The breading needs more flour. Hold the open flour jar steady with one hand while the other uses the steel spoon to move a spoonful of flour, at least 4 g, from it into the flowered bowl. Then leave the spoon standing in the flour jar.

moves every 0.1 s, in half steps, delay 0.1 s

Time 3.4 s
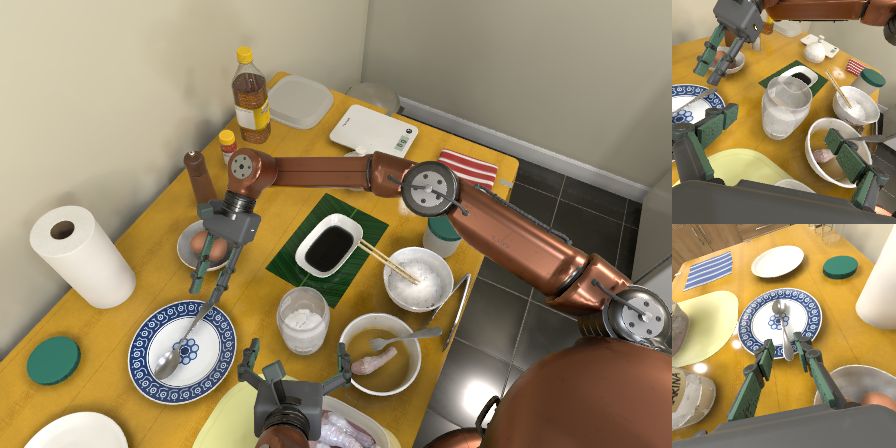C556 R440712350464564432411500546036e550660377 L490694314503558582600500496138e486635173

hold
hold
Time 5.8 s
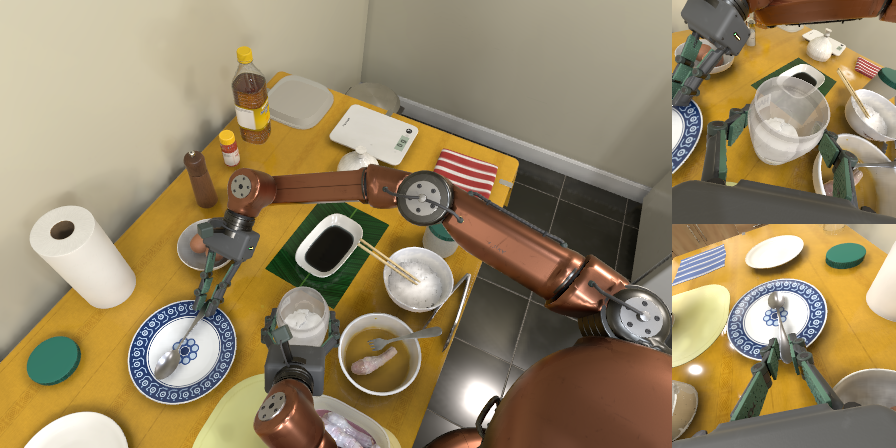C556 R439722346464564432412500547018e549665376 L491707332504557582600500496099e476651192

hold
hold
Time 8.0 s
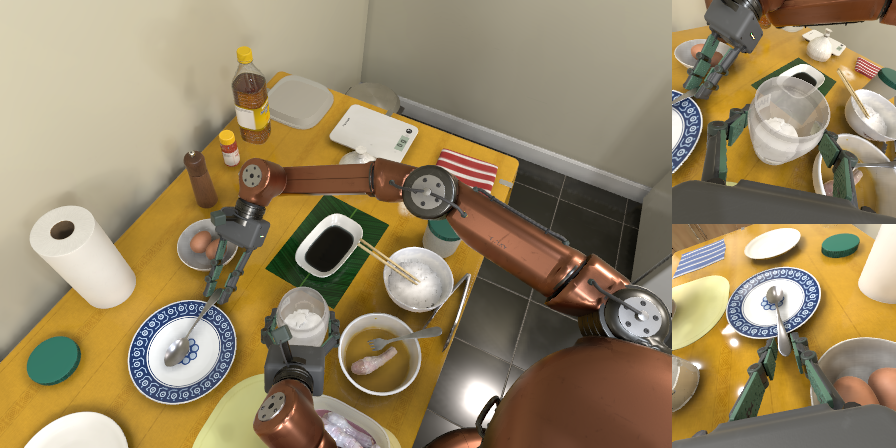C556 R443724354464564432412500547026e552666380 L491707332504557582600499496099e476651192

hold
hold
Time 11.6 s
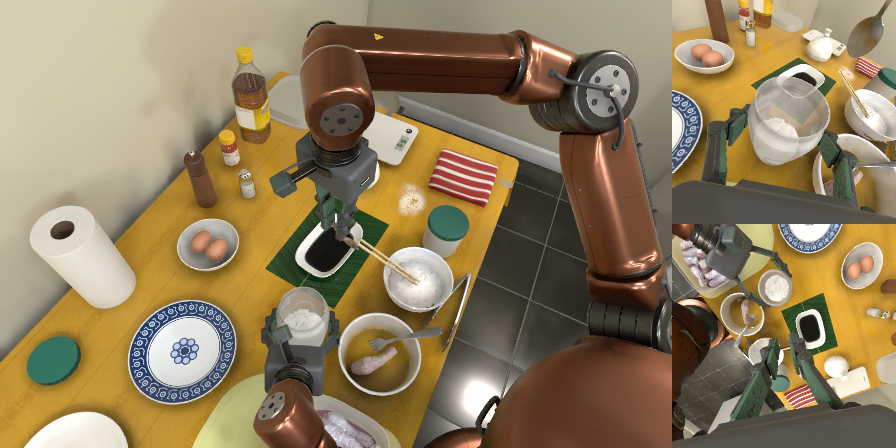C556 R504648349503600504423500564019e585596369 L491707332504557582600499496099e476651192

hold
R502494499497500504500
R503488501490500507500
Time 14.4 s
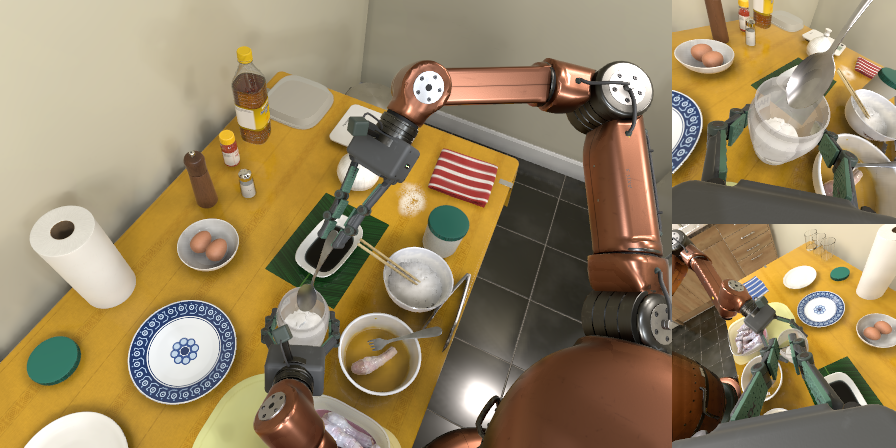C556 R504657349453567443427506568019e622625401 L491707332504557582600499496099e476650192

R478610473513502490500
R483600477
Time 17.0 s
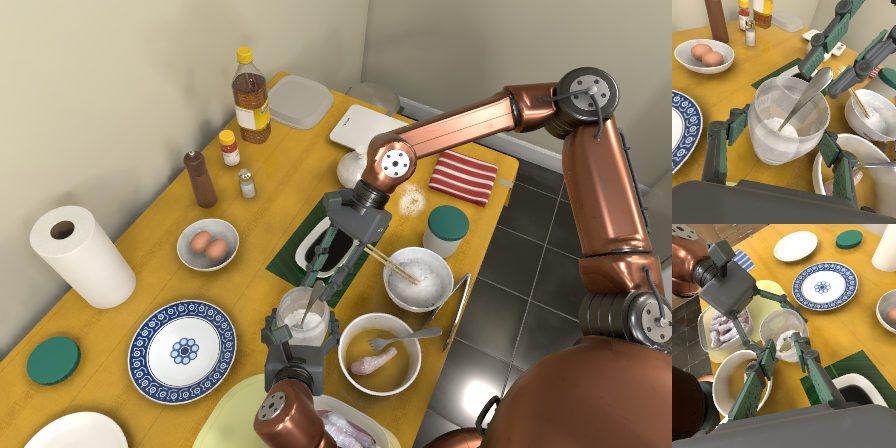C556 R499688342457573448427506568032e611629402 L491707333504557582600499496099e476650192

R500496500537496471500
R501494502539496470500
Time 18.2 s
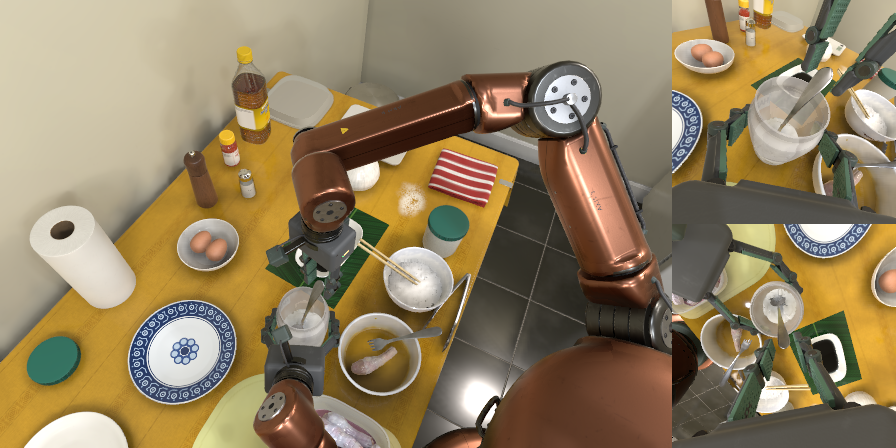C556 R499686342501600501423500564035e580604374 L491707333504557582600499496099e476651192

hold
hold
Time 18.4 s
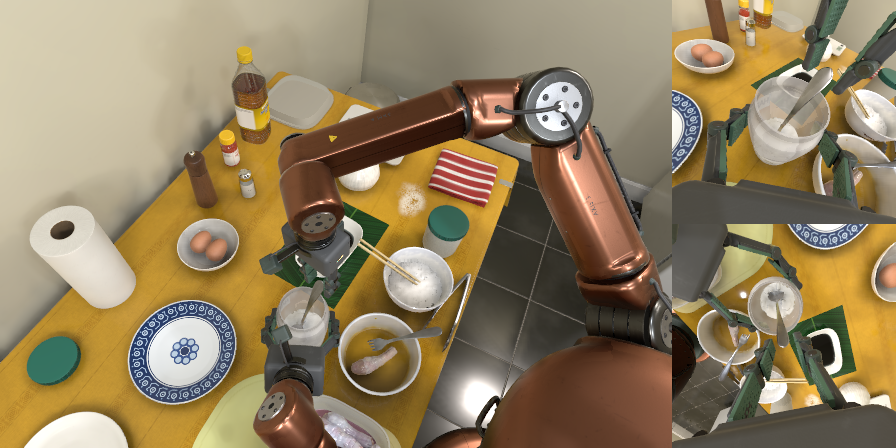C556 R499685342506600507423500564035e575604370 L491707333504557582600499496099e476651192

R502500499504500498500
hold
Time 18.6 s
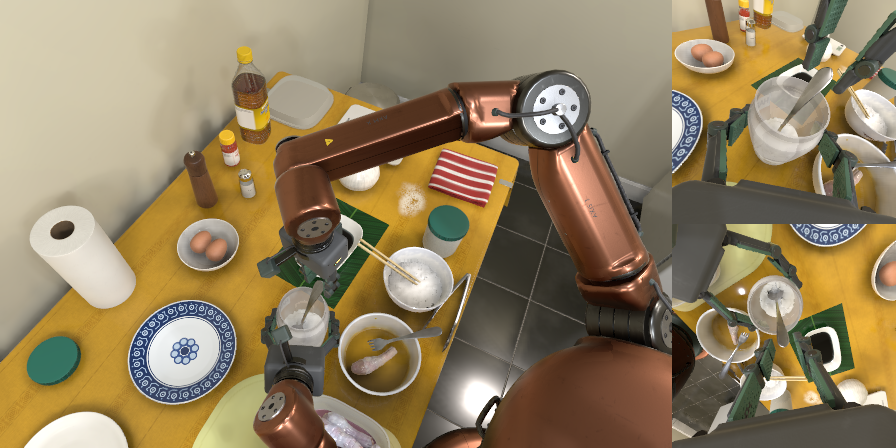C556 R499685342507599508423500564035e574604369 L491707332504557582600499496099e476651192

hold
hold
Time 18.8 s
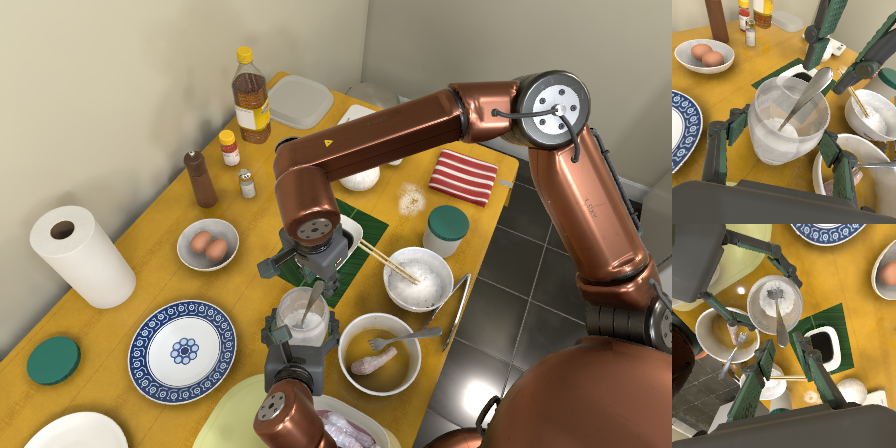C556 R499685342507599509423500564035e574604369 L491707332504557582600499496099e476650192

hold
R500498500
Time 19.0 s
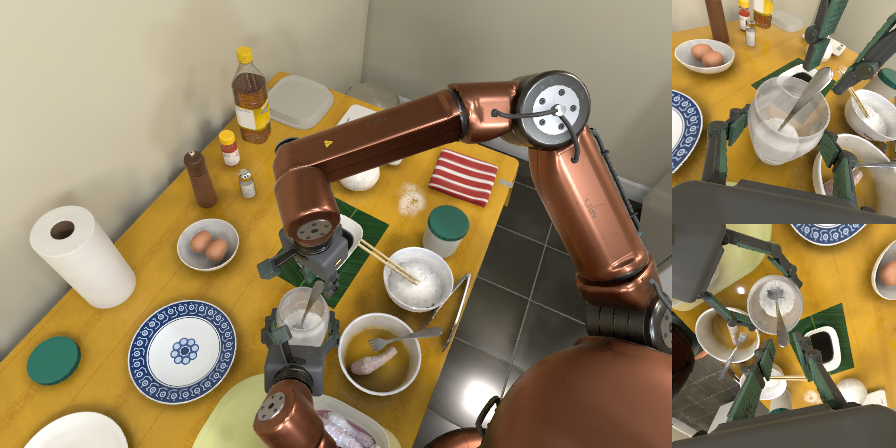C556 R499685342507599509423500564035e574604369 L491707332504557582600499496099e476651192

R500500500500500500497
R499506498
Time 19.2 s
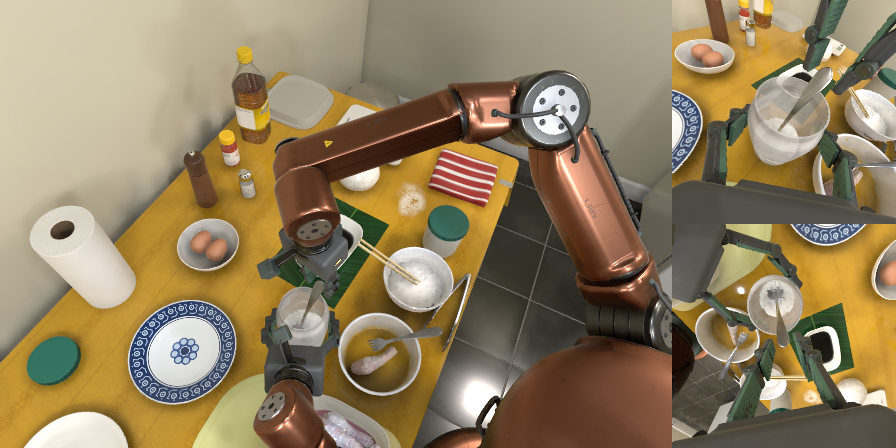C556 R499685342507599509423500564035e574604369 L491707332504557582600499496099e476651192

R497512495498500501495
R497516493
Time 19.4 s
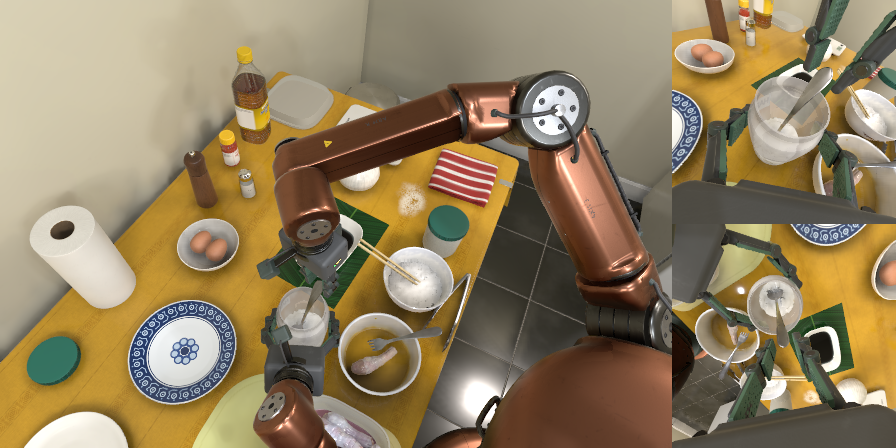C556 R499686342507599509423500564031e574604369 L491707332504557582600499496099e476651192

R497514493
R498510496499500503500
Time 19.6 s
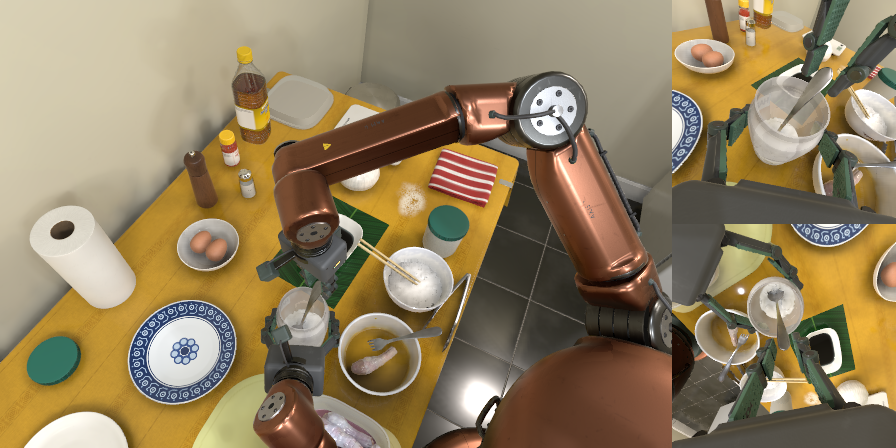C556 R498687341507599508423500564030e573604369 L491707332504557582600499496099e476651192

hold
hold
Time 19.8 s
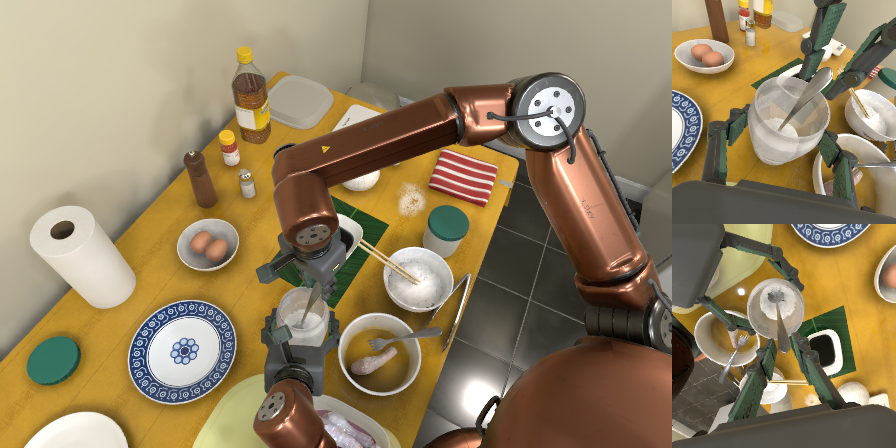C556 R498688341507599508423500564030e573605369 L491707332504557582600499496099e476650192

hold
hold
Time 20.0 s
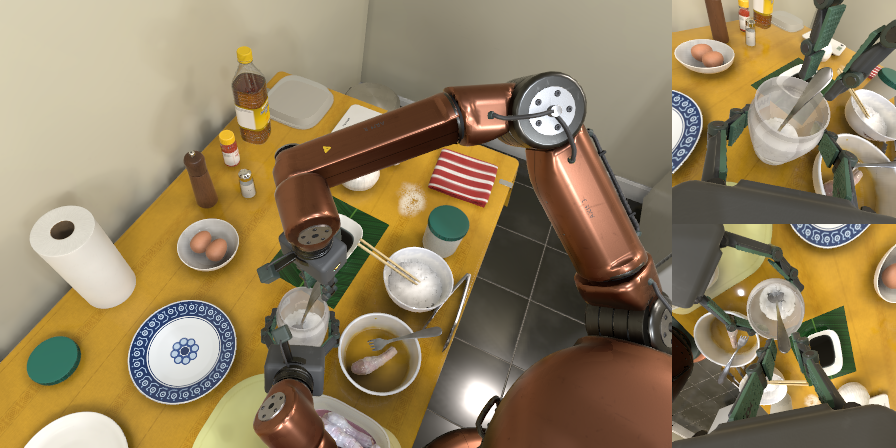C556 R498688341506599508423499564030e573605369 L491707332504557582600499496099e476650192

R500500500500500500470
hold
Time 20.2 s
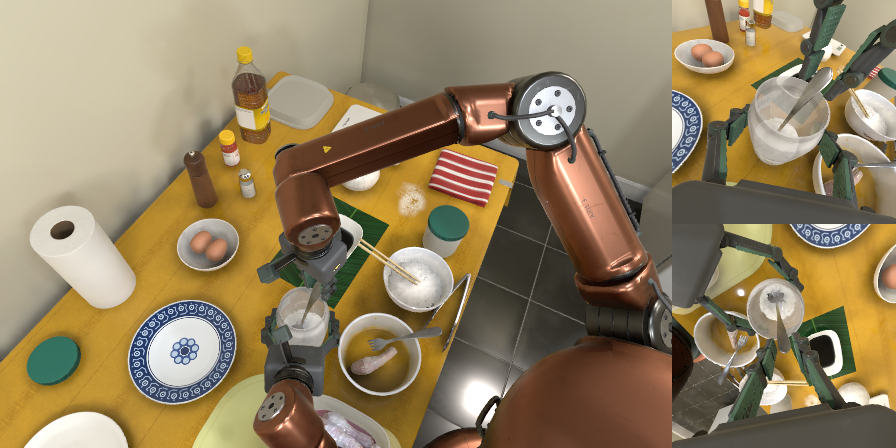C556 R498688341506600508423499564030e573605369 L491707332504557582600499496099e476651192

hold
hold
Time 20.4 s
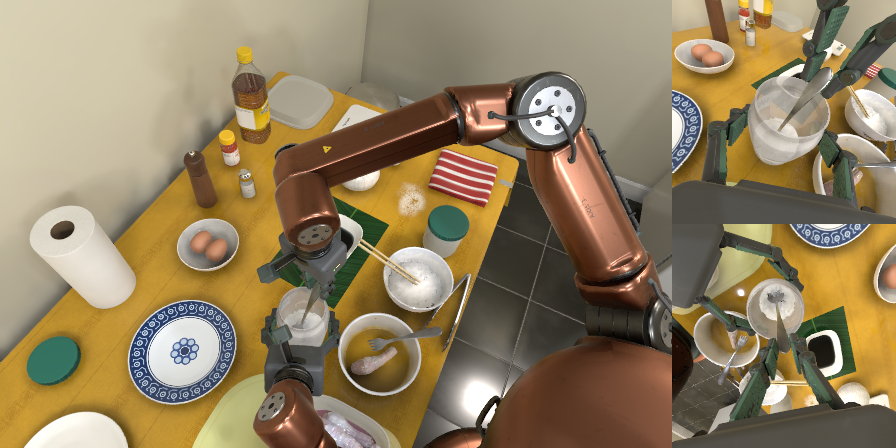C556 R498688341506599508423499564020e573605369 L491707332504557582600499496099e476650192

hold
R502498499
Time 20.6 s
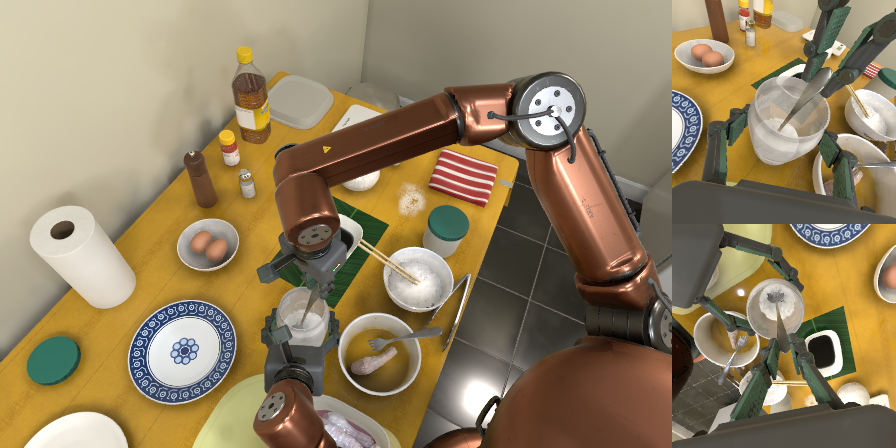C556 R498688341506599508423499564019e573605369 L491707332504557582600499496099e476650192

hold
hold
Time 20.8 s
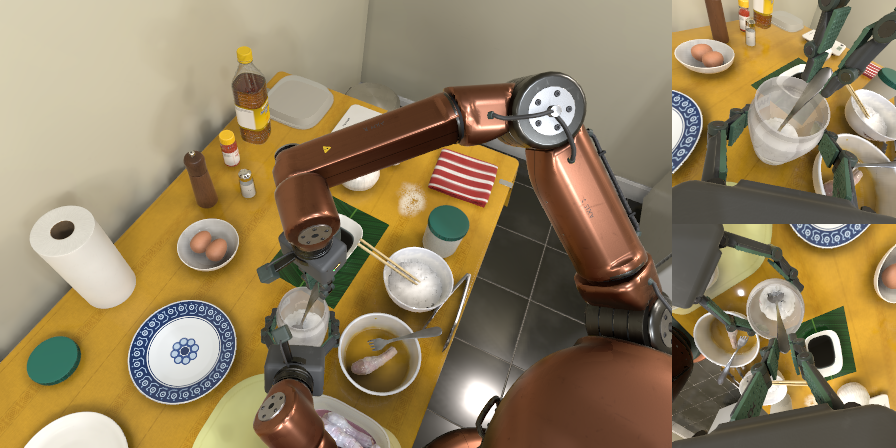C556 R498688341506599508423499564019e573605369 L491707332504557582600499496099e476650192

hold
hold
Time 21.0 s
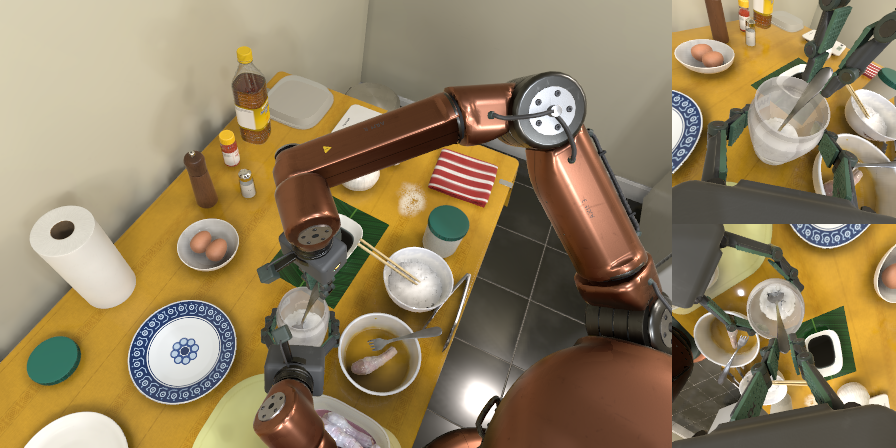C556 R498688341506599508423499564019e573605369 L491707332504557582600499496099e476651192

hold
hold
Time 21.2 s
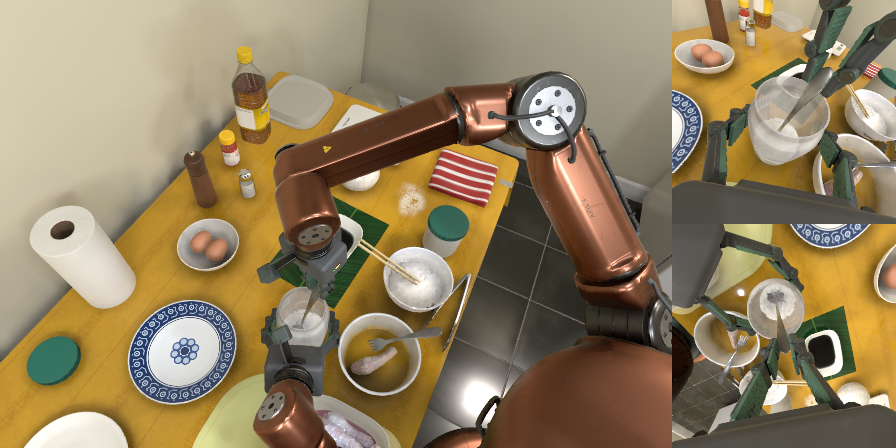C556 R498688341506599508423499564019e573605369 L491707332504557582600499496099e476650192

R502492499
R502486499501500497500
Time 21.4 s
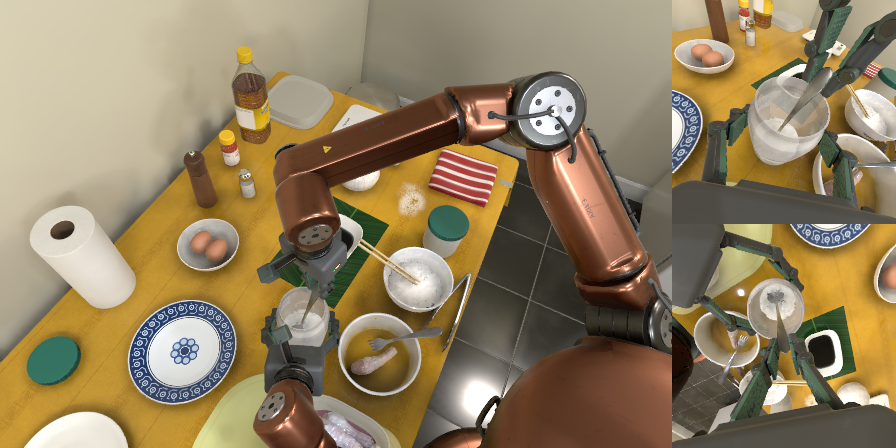C556 R498688341506599508423499564019e573605369 L491707332504557582600499496099e476650192

R503472501503500496500
R503462501506500495500
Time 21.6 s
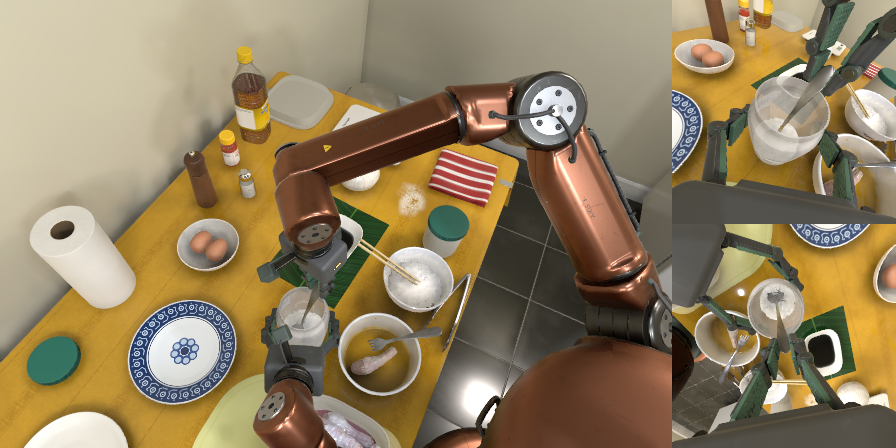C556 R498687341506599508423500564019e573605369 L491707332504557582600499496099e476650192

R504450503508500494500
R504442505510500493500
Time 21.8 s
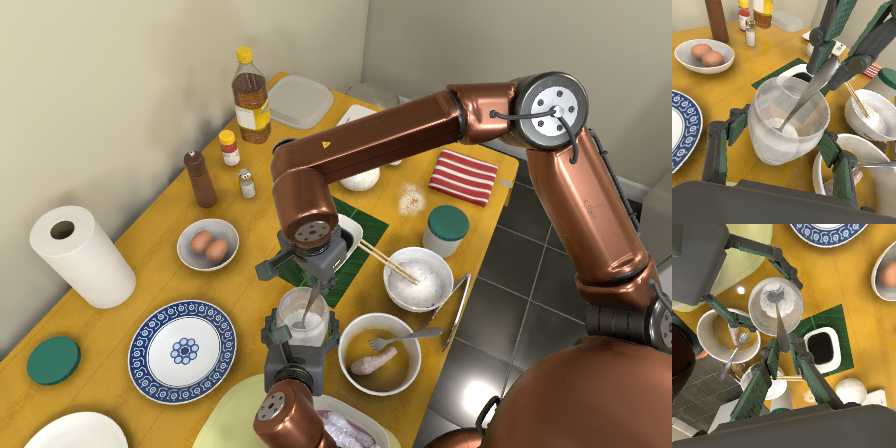C556 R498684341508599510423500564019e573604368 L491707332504557582600499496099e476650192

R504436505508500494500
R508432507506500495500
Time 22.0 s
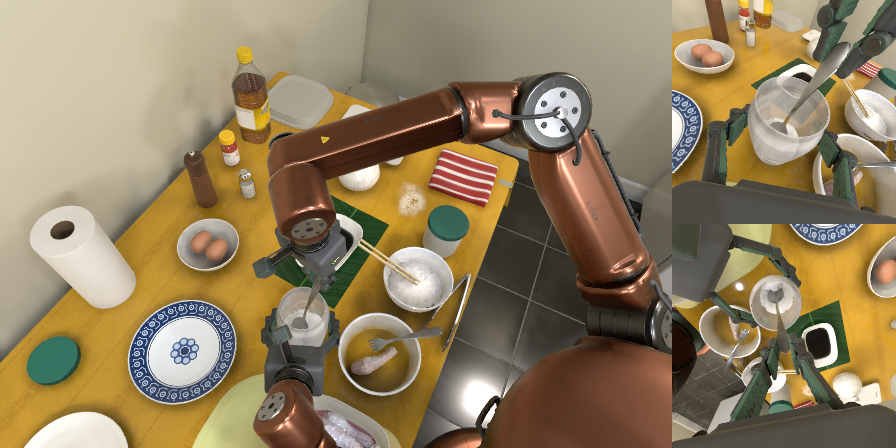C556 R499680342510599512423500564019e573603366 L491707332504557582600499496099e476651192

R510422513501500497500
R515410517496500502500
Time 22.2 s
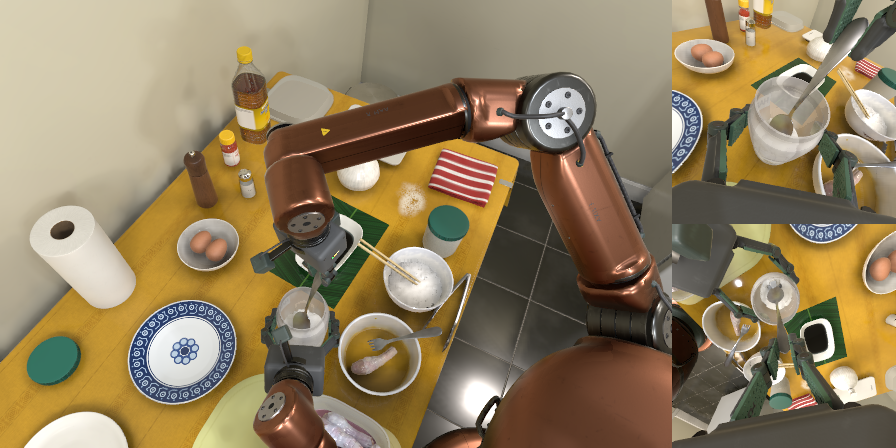C556 R499675342511598514423500564019e573601365 L491707332504557582600499496099e476651192

R520402524490500507500e549476515
R524402526487500510500
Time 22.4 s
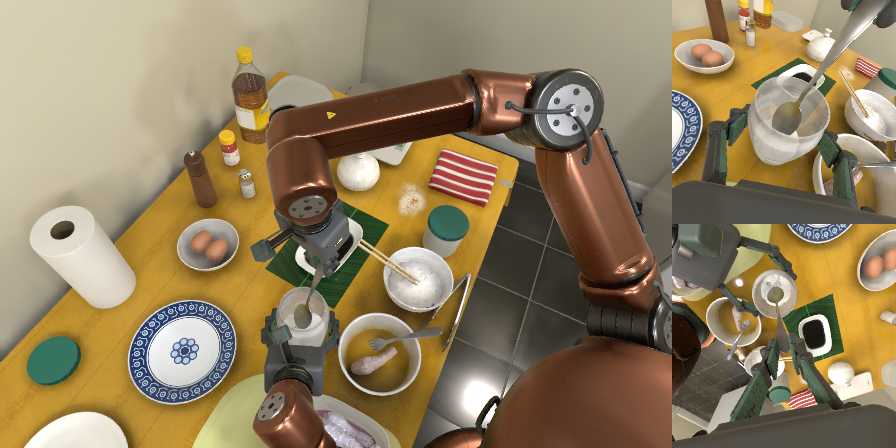C556 R500668343511599513423500564019e574600365 L491707332504557582600499496099e476651192

R522416523487500510500
R517436518491500509500
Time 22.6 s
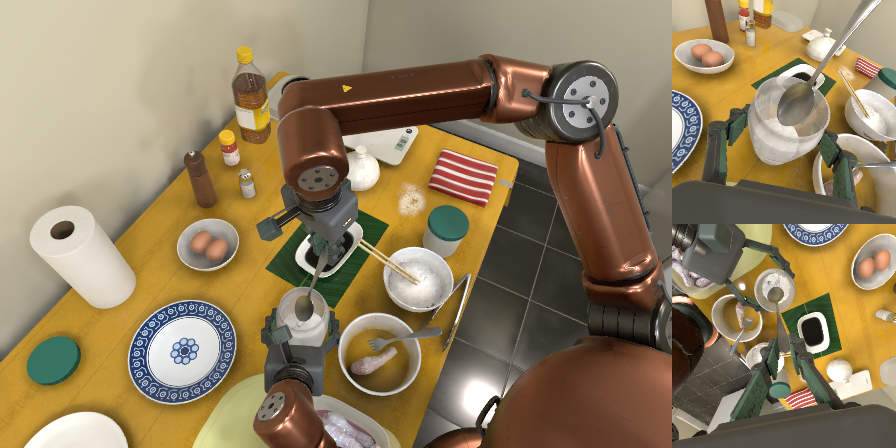C556 R502660345508599509423500564019e579598366 L491707332504557582600499496099e476650192

R510462511
hold
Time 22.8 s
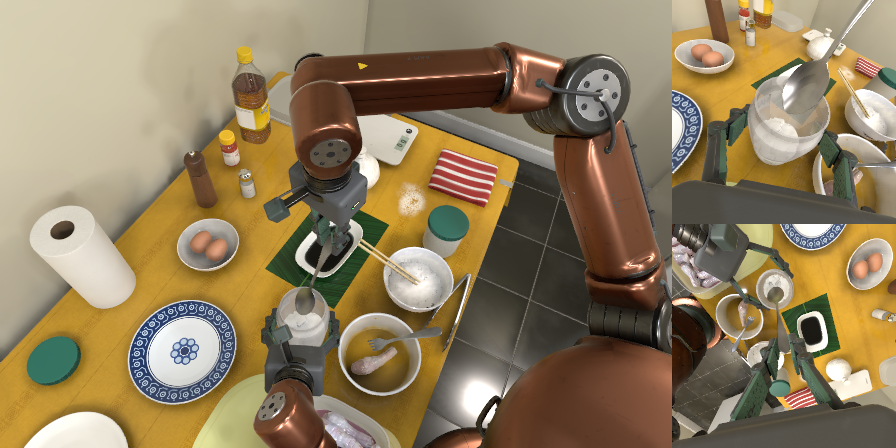C556 R503655347505600506423500564019e582597368 L491707332504557582600499496099e476650192

R503492501
hold
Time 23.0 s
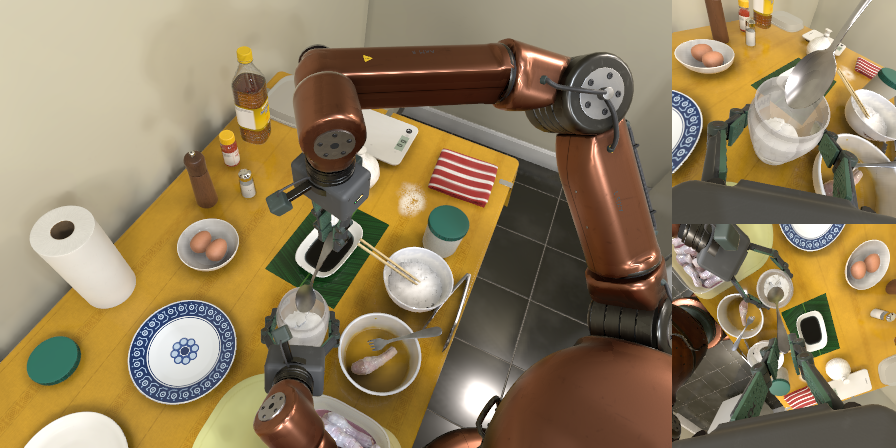C556 R503654347505600506423500564019e584597368 L491707332504557582600499496099e476651192

hold
hold
R494528492509500491500
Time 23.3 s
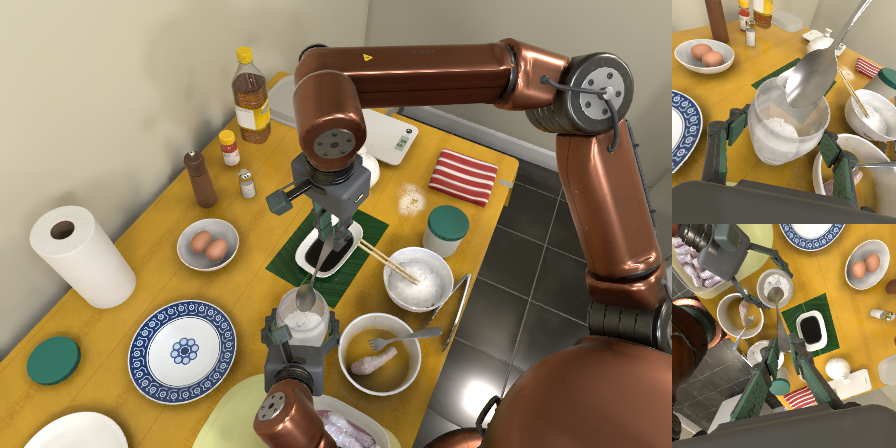C556 R503654347505600506423500564019e584597368 L491707332504557582600499496099e476650192

R487556482521500483500
R479586474532500474500
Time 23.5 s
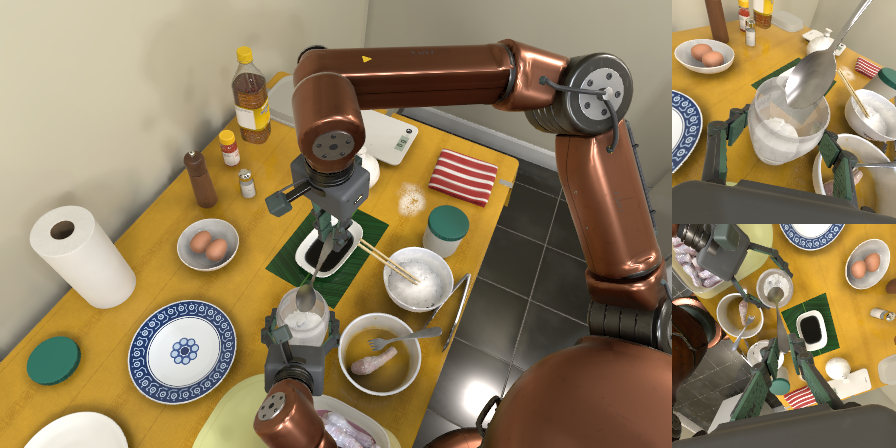C556 R503655347506600507423500564019e583597368 L491707333504557582600500496099e476650192

R475598470536500470500e398516415
R477598469536500470500
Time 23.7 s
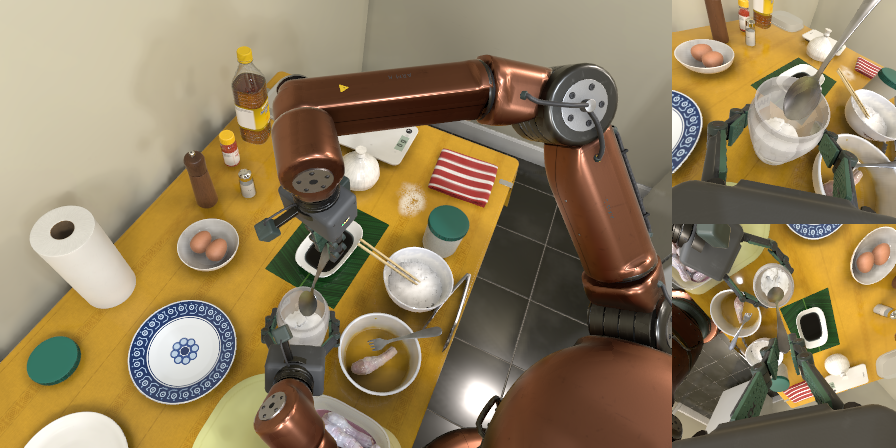C556 R501662345513598516423500564019e577597364 L491707333504557582600499496099e476650192

R479594474532500474500
R483584477523500483500
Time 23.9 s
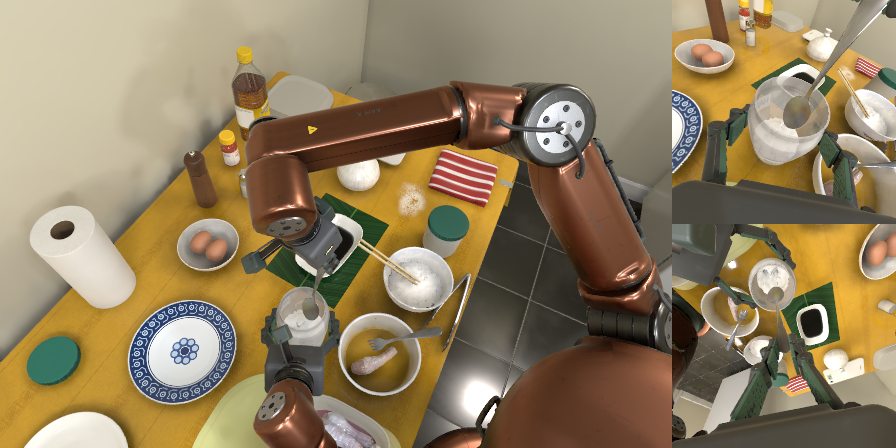C556 R500670343522594525423501564019e569599357 L491707332504557582600499496099e476650192

R487574482
R493558490501498502500
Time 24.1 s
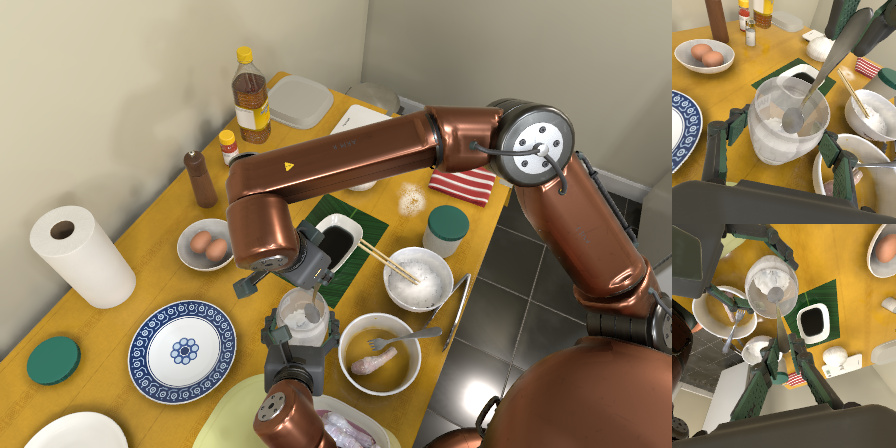C556 R498676341527591531423501564019e562602352 L491707332504557582600499496099e476651192

R499544498488500512500
R504532503478500519500
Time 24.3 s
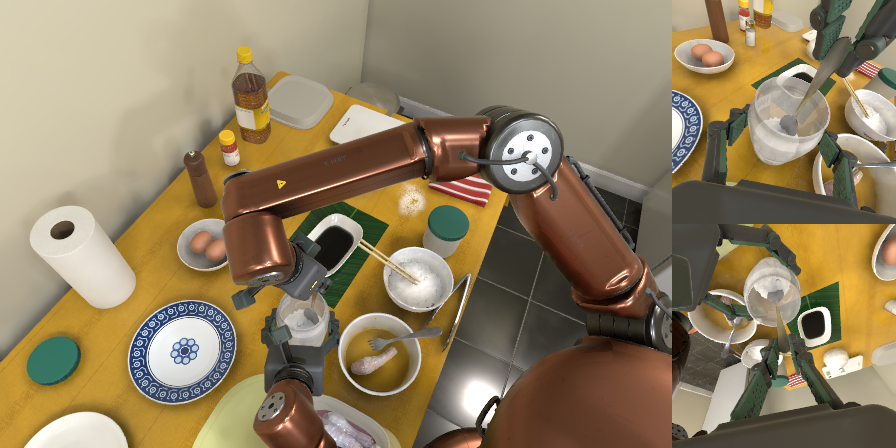C556 R497681340527591532423500564019e559604350 L491707332504557582600499496099e476651192

R507524506473500522500 L503498501
R506518504471500523500e556498571
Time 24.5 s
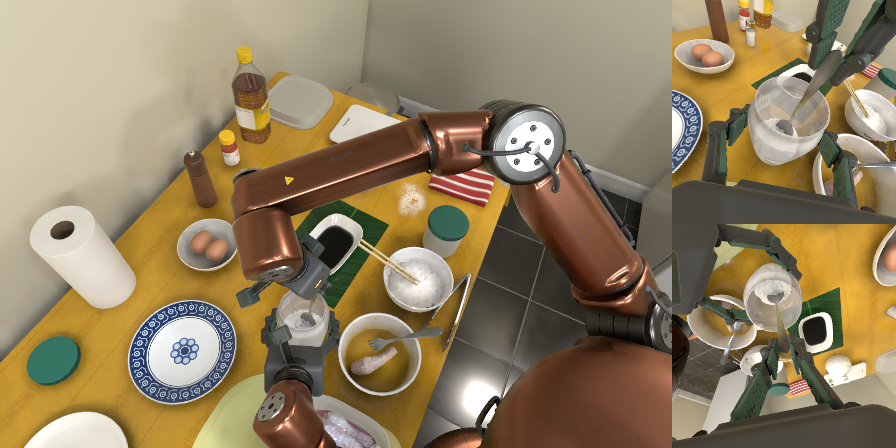C556 R498684340522594527423499564019e561604354 L491707332504557582600499496099e476651192

R504512505471500523500
R510498511470500525500
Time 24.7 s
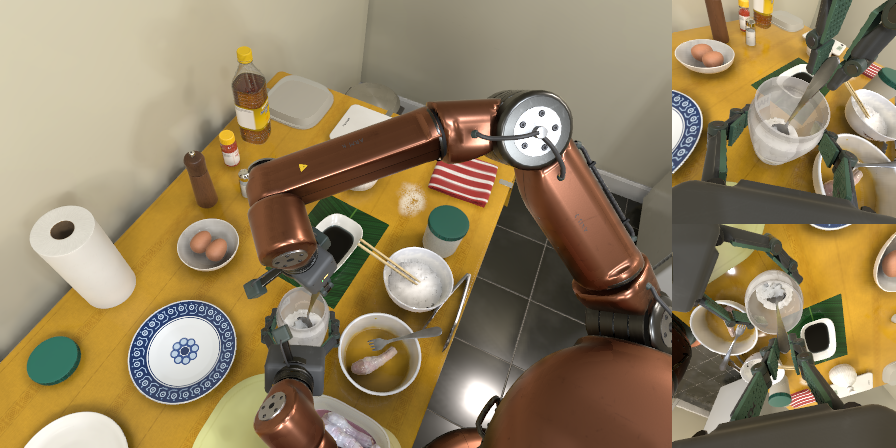C556 R498685341516597520423500564019e565604360 L491707332504557582600499496099e476650192

R518484520467500529500
R527474529462500531500
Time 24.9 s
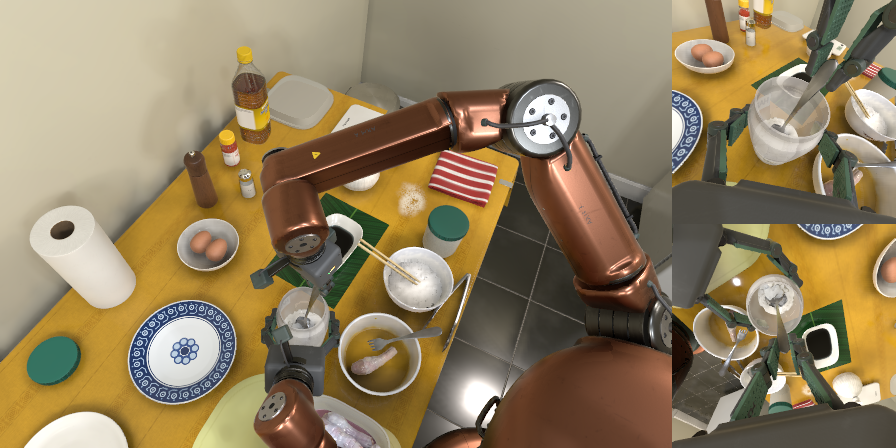C556 R498685342510599513423500564019e570604365 L491707332504557582600499496099e476651192

R532470536458500533500
R535474541458500533500 L500498500
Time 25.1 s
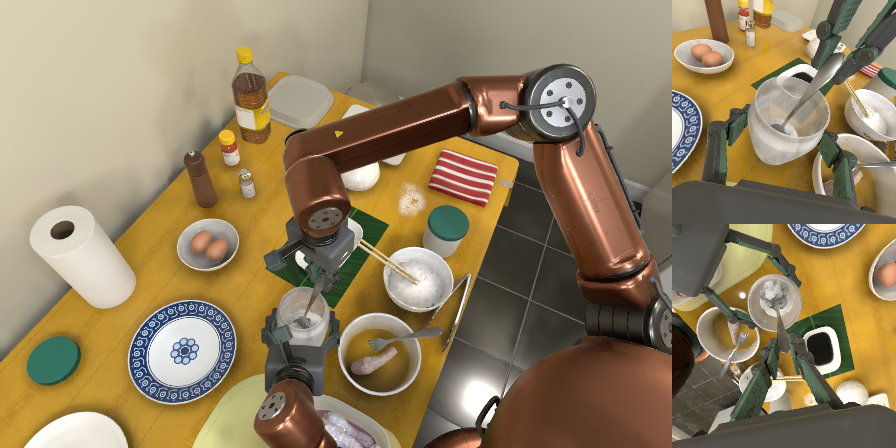C556 R501683344501600503423499564019e577604372 L491707333504557582600499496099e476650192

R537480545458500533500
R538486544458500533500
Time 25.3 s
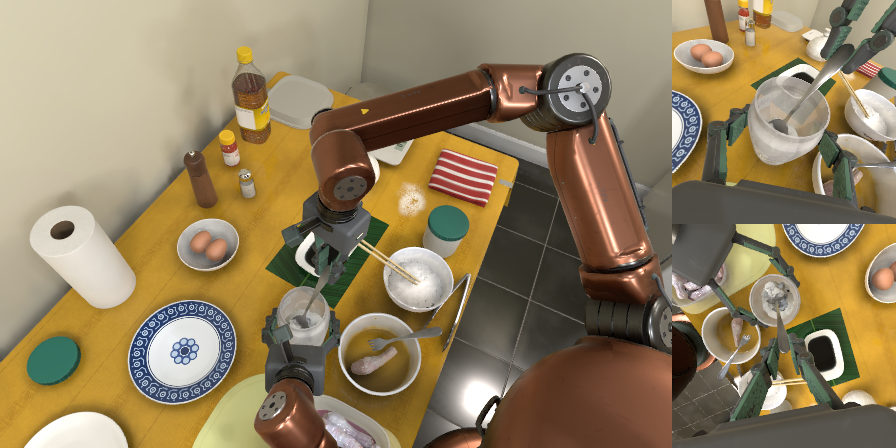C556 R503682347493599492423500564019e587607381 L491707333504557582600499496099e476651192

R539492546458500533500e634562583
R539496546459500535500
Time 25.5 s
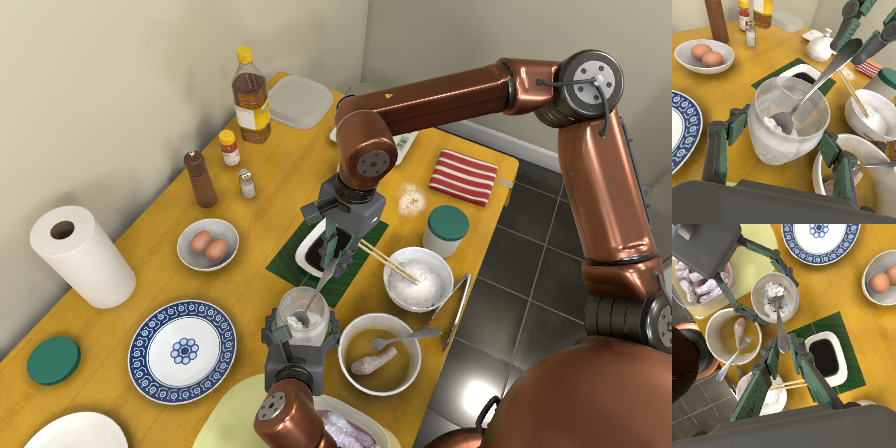C556 R506681350484597481423500564019e597611389 L491707333504557582600499496099e476651192

R538498544459500535500
R536504543459500535500
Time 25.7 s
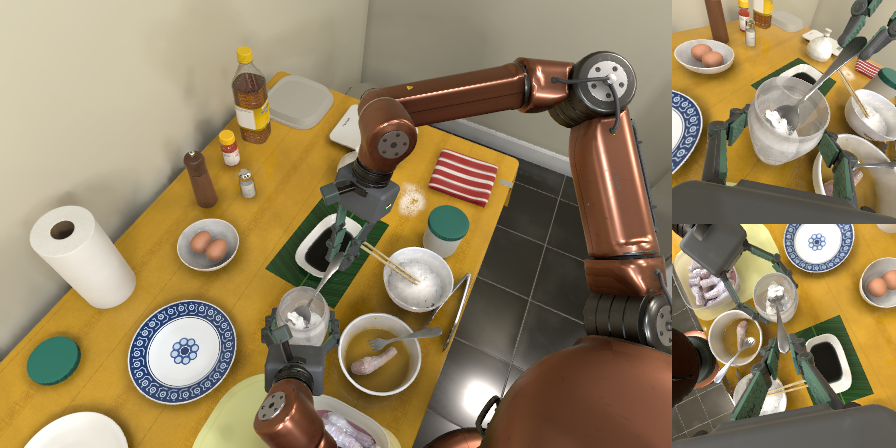C556 R509680354475592470423500564019e607616395 L491707333504557582600499496099e476651192

R534512539458500533500
R530520535458500533500
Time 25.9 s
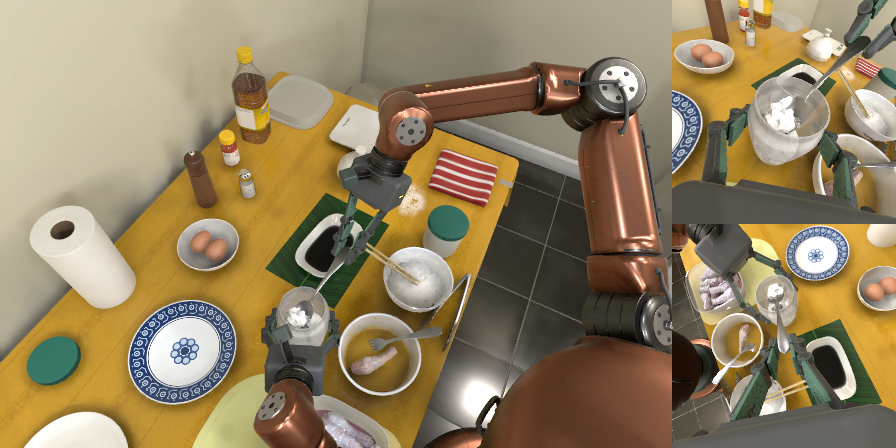C556 R511681357467586461423499564019e617622399 L491707333504557582600499496099e476650192

R525522530458500533500
R524516526461500534500
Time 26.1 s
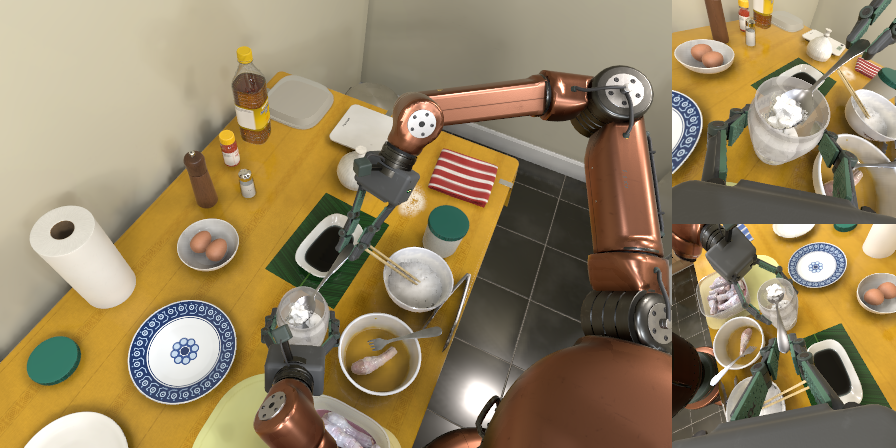C556 R514682360460578451423500563019e625628403 L491707333504557582600499496099e476650192

R520508524464500530500
R515502517475502523500
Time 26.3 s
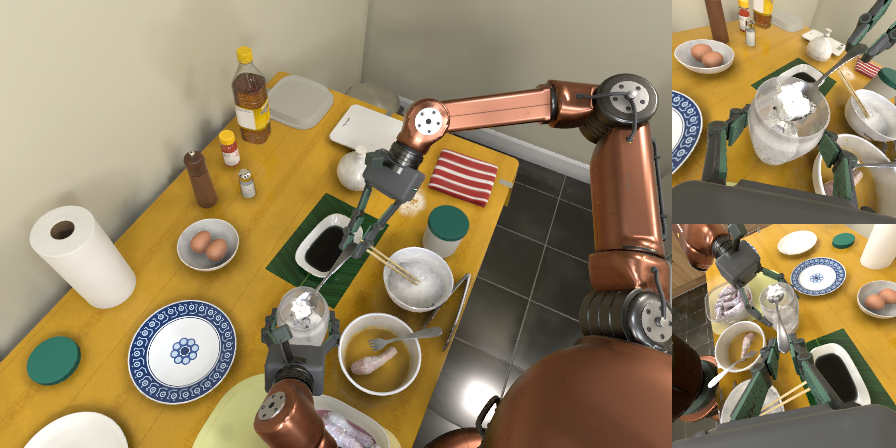C556 R515684362454569443422500563019e632634404 L491707333504557582600499496099e476650192

hold
hold
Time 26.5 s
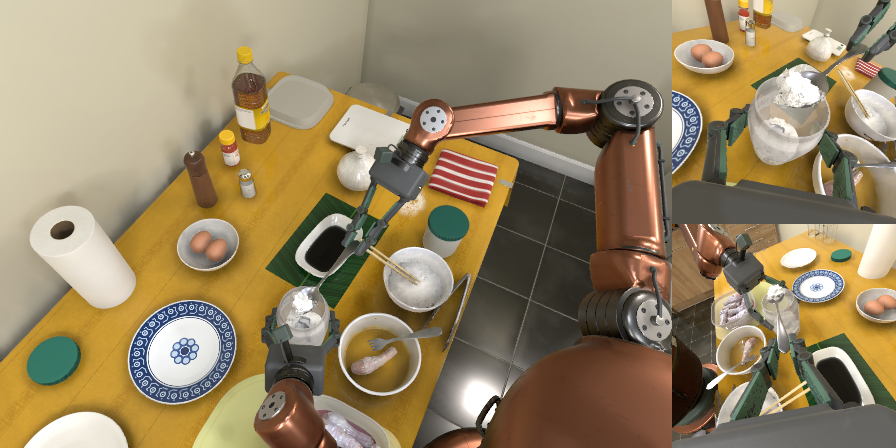C556 R517684363450561439423500563019e637637405 L491707333504557582600500496099e476650192

hold
hold
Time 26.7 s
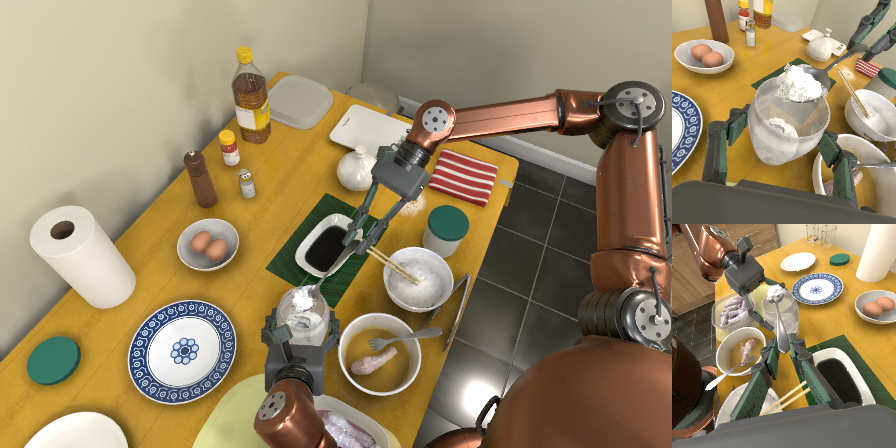C556 R517684363449560439423500564019e638638405 L491707333504557582600500496099e476650192

hold
hold
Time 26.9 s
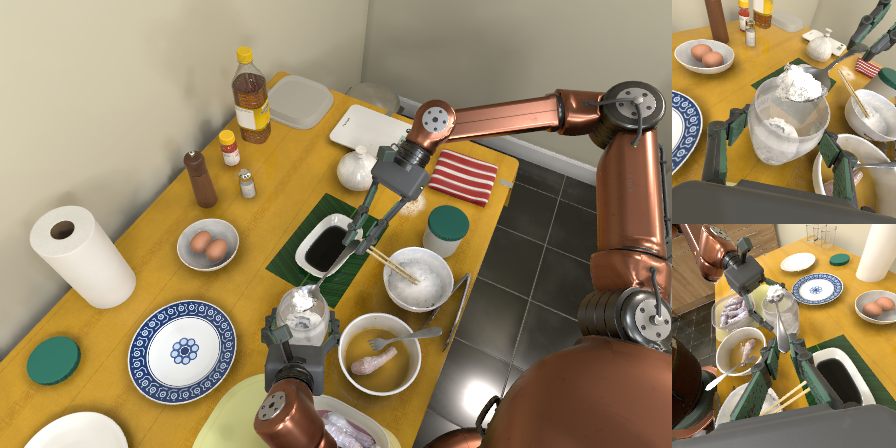C556 R517684363449560439423500564019e638638405 L491707333504557582600500496099e476650192

R512498507
R525496515
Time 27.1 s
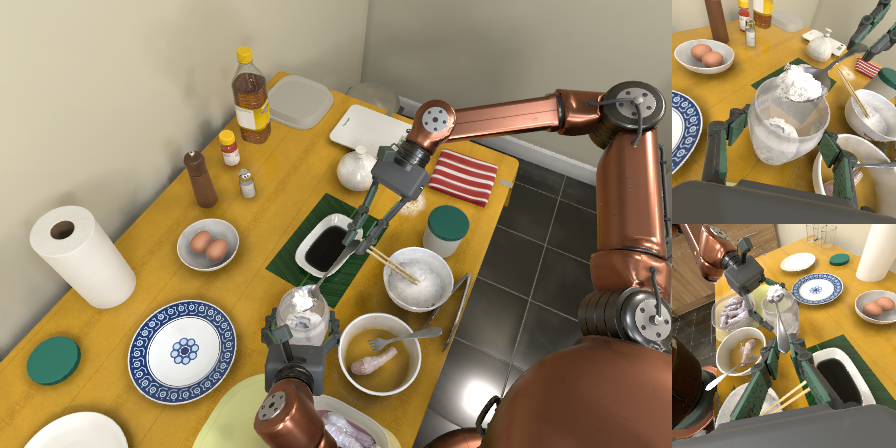C556 R517684363449560439423500564019e638638405 L491707333504557582600500496099e476651192

R550494532500498500500
R571492544502498499500
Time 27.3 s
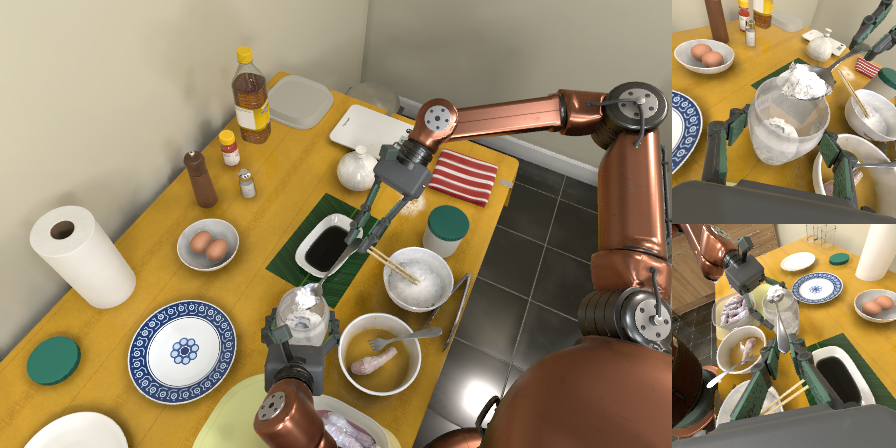C556 R519684365449560439423500564019e640638404 L491707333504557582600499496099e476650192

R590492555
R602492560503498496500
